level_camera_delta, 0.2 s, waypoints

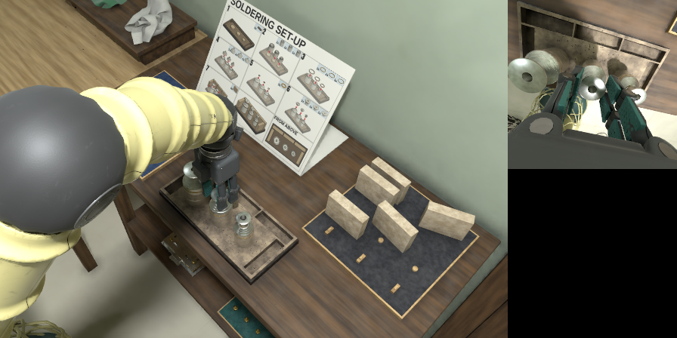R -70 846 584, 0 100 0, 67 0 -75, 37. Camera 977, 0 79 61, 100 0 0

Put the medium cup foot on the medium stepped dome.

R500500500500500500513
